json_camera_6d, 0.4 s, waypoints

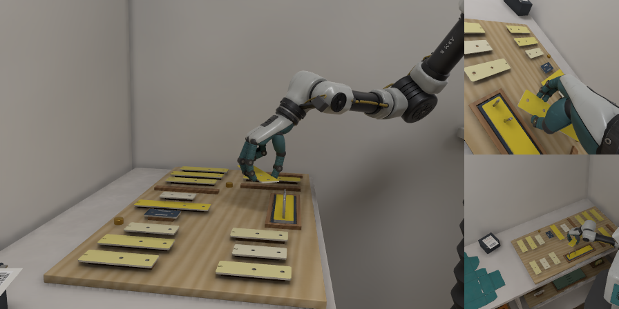R 71 45 974, -4 98 19, -96 2 -28, 36, tips 15 21 124, 24 72 125, 6 72 125, -10 42 56, -22 42 51. Base. Camera 341, 2 -98 -20
{"arm": {"position": [0.071, 0.045, 0.974], "rotation": [0.276, 0.190, -0.942, -0.960, 0.017, -0.278], "gripper": 0.036, "thumb": [0.015, 0.021, 0.124], "index": [0.024, 0.072, 0.125], "middle": [0.006, 0.072, 0.125], "ring": [-0.010, 0.042, 0.056], "little": [-0.022, 0.042, 0.051]}, "base": [0.000, 0.000, 0.000]}

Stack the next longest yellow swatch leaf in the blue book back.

{"arm": {"position": [0.075, 0.055, 0.931], "rotation": [-0.140, 0.188, -0.972, -0.989, -0.068, 0.130], "gripper": 0.022, "thumb": [0.017, 0.045, 0.118], "index": [0.023, 0.060, 0.123], "middle": [0.006, 0.061, 0.121], "ring": [-0.011, 0.042, 0.056], "little": [-0.022, 0.042, 0.051]}, "base": [0.000, 0.000, 0.000]}
